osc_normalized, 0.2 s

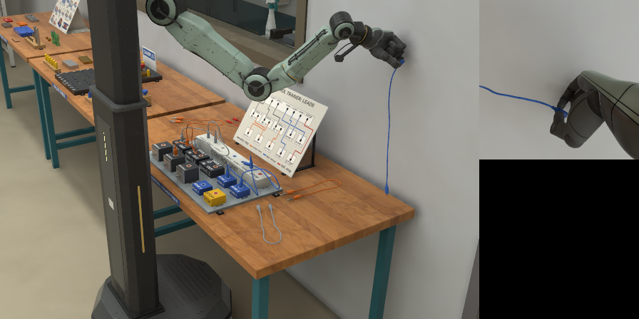R 680 -523 501, 47 -69 -55, 84 54 4, 0, tips 22 42 128, 25 67 131, 8 54 76, -14 52 67. Base. Camera -783 -1843 1078, 48 76 -44, 85 -53 1

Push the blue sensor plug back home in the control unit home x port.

[0.000, 0.000, 0.000, 0.000, 0.000, 0.000, 0.99, 0.000, 0.000, 0.000, 0.000, 0.000, 0.000, 0.000, 0.000, 0.000, 0.000, 0.000, 0.000, 0.000, 0.000, 0.000]
